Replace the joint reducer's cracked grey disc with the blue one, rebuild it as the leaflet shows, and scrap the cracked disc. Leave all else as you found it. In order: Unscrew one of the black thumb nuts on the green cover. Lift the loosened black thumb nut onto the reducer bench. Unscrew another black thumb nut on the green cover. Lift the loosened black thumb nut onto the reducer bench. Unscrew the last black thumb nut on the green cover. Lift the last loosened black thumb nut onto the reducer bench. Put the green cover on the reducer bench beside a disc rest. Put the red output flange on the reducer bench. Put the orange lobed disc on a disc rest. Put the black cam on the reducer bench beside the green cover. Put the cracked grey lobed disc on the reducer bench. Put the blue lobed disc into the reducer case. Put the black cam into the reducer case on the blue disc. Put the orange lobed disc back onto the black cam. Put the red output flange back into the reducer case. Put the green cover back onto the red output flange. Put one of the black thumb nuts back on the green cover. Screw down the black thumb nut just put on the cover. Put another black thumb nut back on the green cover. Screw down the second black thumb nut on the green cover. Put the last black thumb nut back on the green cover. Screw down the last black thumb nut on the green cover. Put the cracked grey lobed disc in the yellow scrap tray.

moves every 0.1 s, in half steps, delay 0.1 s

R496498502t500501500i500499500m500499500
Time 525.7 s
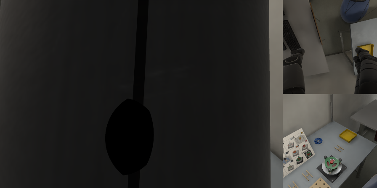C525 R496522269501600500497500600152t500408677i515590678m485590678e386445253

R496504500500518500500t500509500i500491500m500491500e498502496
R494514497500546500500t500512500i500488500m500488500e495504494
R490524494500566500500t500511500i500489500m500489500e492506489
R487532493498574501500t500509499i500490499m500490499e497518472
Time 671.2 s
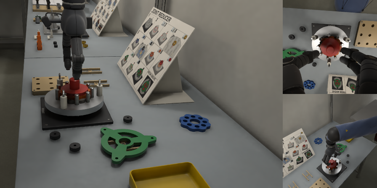C525 R454578456501600500469500595062t500457669i515541671m485542671e395467364

hold
hold
hold
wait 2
R496504500t500505495i500492489m500492489
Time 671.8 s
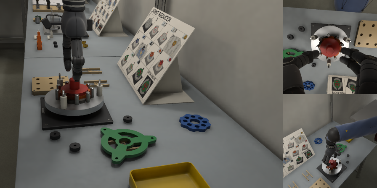C525 R454578456501600501469500595062t500457669i515541671m485542671e395467364

R496512500t500511491i500493495m500493495
R497524499t500506498i500499501m500499501
R497534499t500498500i500499496m500499496
R498532501t500503495i500498494m500497494
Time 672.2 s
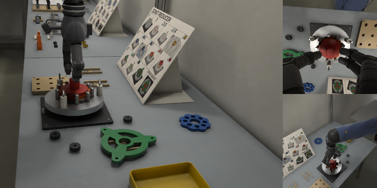C525 R454584456501600500469500595050t500464665i515537667m485537667e398470364

R496524502t500505494m500497493
R496516502t500501495i500497498m500497498
R497512499t500498499i500496500m500497500
R497506499t500498500
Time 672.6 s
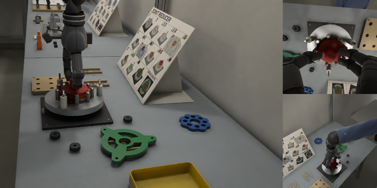C525 R454589456501600500469500595044t500466658i515532660m485532660e400472363

R498502501t500501500i500498500m500498500
Rt500503500
hold
Rt500503499i500498499m500499499
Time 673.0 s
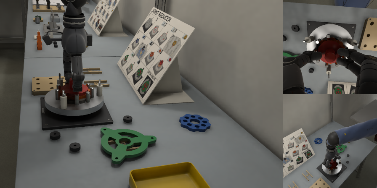C525 R454589456501600501469500595040t500468659i515530660m485530660e401472363

Rt500504499i500496499m500497499
Rt500505500i500495500m500495500
Ri500495501
Rt500503501i500496501m500496501
Rt500502500i500495500m500495500
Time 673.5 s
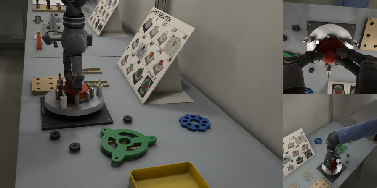C525 R454589456501600501469500595030t500473658i515525660m485526660e401472363

Rt500503500i500494500m500495500
Rt500503500i500495500m500495500
Rt500504500i500495500m500495500
Rt500499500i500500499m500495500
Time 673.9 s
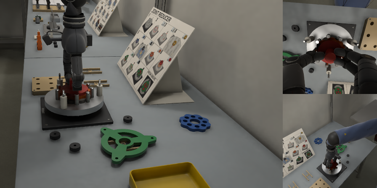C525 R454589456501600501469500595023t500475659i515520661m485520660e401472363

Rm500495500
Rt500502498i500497498m500499499
Rt500506497i500495498m500498498
hold
